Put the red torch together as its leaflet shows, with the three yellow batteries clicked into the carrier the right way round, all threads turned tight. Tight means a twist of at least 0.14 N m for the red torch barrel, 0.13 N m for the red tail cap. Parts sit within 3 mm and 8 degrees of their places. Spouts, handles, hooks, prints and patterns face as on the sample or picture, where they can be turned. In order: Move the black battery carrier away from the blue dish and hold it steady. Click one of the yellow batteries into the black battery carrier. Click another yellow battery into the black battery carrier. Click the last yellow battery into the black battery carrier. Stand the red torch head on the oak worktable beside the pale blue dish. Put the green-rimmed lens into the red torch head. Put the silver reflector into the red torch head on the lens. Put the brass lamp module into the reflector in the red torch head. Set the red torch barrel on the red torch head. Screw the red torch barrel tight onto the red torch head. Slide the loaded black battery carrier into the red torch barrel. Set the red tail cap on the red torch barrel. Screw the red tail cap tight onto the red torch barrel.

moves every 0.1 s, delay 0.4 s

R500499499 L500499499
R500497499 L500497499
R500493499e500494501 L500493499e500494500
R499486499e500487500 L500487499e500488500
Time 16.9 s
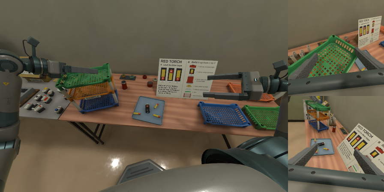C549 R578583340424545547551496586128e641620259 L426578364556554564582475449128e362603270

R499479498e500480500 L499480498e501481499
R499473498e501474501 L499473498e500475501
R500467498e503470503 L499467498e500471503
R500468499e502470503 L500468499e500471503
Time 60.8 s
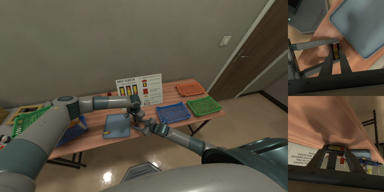C549 R484691340428555543449500414062e606646270 L486687341499600496414501551020e411595312

L497490496
hold
hold
hold
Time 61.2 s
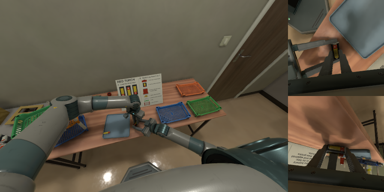C549 R484691340428554543449500414062e606646270 L485685340500600498414501551020e409593312

L500499499500500500480
hold
hold
hold
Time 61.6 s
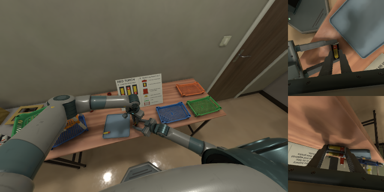C549 R484691340428555543449500414062e606646270 L485684340500600498414501551020e408593312

L499501498
L499505498
L499510498
L500512499
L500512499
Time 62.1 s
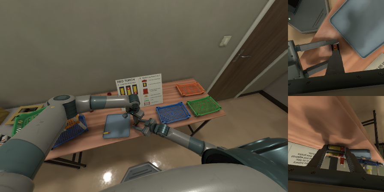C549 R484691340428554543449500414062e606646270 L485684340500600498414501551000e408593312

L499512500
L499512500e502511495
Le503511496
hold
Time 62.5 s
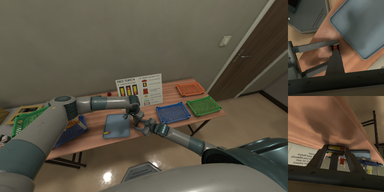C549 R484691340428555543449500414062e606646270 L485687339500600498414501551000e409595312

hold
hold
L499502499
L498491499500499500500
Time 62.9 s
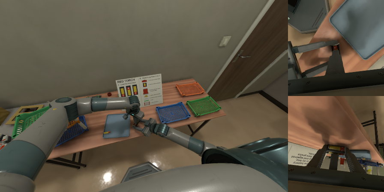C549 R484691341428555543448500414062e606647271 L485687340500600498414501551000e409596312

L493480498500493500500
L487470495500485500500
L474471490500470501500
L462479486500457501528
L454489484500448501500
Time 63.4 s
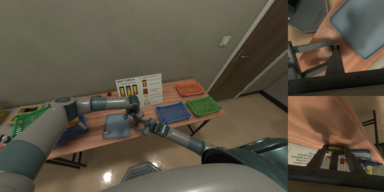C549 R483691340428555543449500414062e606646270 L484685339500600498413501549000e408594311

R499498499500501500500 L452495484500444501500
R500489499497503502500 L451498483500443501500
R500478499493506505500 L452500483501443501500
R500470499484513512500 L452501483501443501500
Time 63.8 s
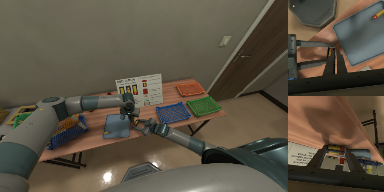C549 R484691340428554543449500414062e606646270 L473677336500600498400500507028e396593307

R500469499475520519500 L452502483500443500500
R500476499468525525500 L452504483500443500500
R499483499464527528500 L451506483500443500500
R500490499462528529500e471515459 L452509483500443501500
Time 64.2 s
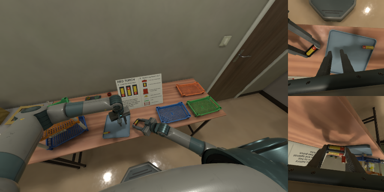C549 R484685340428554544443490418062e606647268 L457677330500600499418500443028e381597295

R500493499461528530500e467515458 L455511484500446501500
R500496500460527530500e464513459 L463513487500456501500
R500497500460527530500e463512461 L473514490500467500500
R501498500459526530500 L483511494501479500500
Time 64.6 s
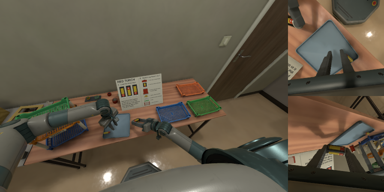C549 R484678340425549544433443452062e600651256 L441679325501600499472500404028e369600281

R501499499459525530500 L490508496501487500500
R501498500459524531500e458506468
R501498499459523531500
R501499499459523531500
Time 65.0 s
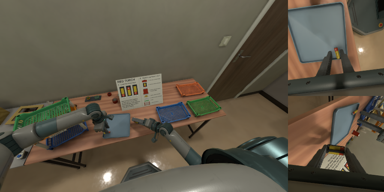C549 R484677340423544546454412508062e588656243 L430684321501600500516499401028e363603271

R500500499458522531500
R500502499458521531500 L501500499
R500506499458520531500e455499483
R501512499459519530500
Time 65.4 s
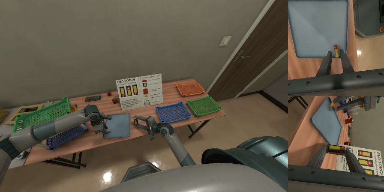C549 R484677340421539547496420559062e574657232 L429685321501600500522500402028e363604269

R501519500461517528500
R501522500470513521500
R501523500481509514500
R501520499490505507500
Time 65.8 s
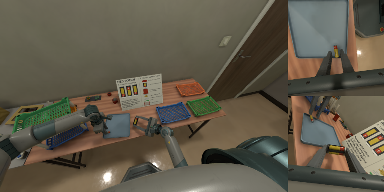C549 R484679340419533548537464586062e560657225 L429685321501600500521500402028e363604269

R501516499
R501511499
R501508500
hold
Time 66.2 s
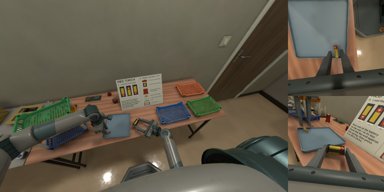C549 R484687340419531549551498586062e554657224 L429685321501600500521500402028e363604269

hold
hold
hold
hold
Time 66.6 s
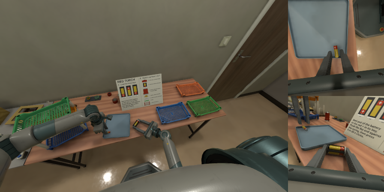C549 R484691340419531549552500585062e554657224 L429685321501600500521500402028e363604269

hold
R502499499500500501500 L502499500
L503499500
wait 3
R501500500500500500514
hold
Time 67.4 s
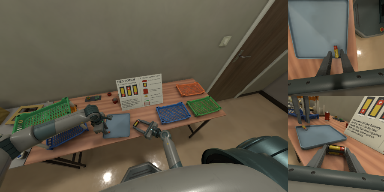C549 R484691340419531549552500586062e554657224 L429685321501600500521500402028e363604269

hold
hold
R501498499
R508494495e501499496 L499505499500500501500
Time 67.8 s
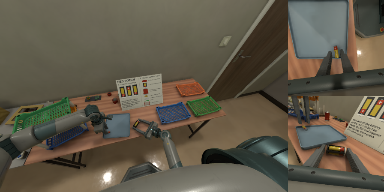C549 R484691340419531549552500585076e554657224 L429685321501600500521500402028e363604269

R516488490 L498511498499499501500
R525482484 L498516498
R531478481 L499515498
R533479479499500499500 L500512499
